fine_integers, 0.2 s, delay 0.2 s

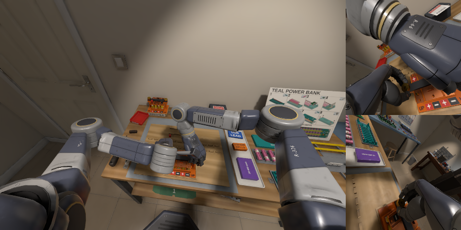R 378 -61 946, 0 -1 -100, -79 -61 0, 20, tips 15 29 124, 24 65 125, 6 64 125, -10 40 66, -22 39 59. L 376 65 945, 0 0 -100, -98 -21 0, 19, tips 15 -30 125, 24 -64 125, 7 -64 125, -10 -40 66, -21 -39 60. Base. Camera 116 11 1463, 72 9 -69, 13 -99 0
37823,-6102,94585,28173,-13792,54,2046,1513,2893,12435,2382,6452,12529,603,6425,12507,-992,4043,6574,-2161,3927,5943,37607,6489,94488,-24353,19768,9,1922,1526,-2998,12460,2407,-6404,12541,660,-6436,12543,-962,-4033,6577,-2098,-3939,5976,0,0,0

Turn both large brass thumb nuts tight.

37879,-6075,94574,24262,-19951,-10,154,1707,4949,11713,2193,5518,12244,602,5558,12090,-992,4043,6274,-2043,3928,5598,37595,6477,94442,-19363,24711,29,219,1668,-4631,11882,2292,-5634,12289,578,-5765,12225,-957,-4029,6045,-2012,-3943,5571,-18,4,-2
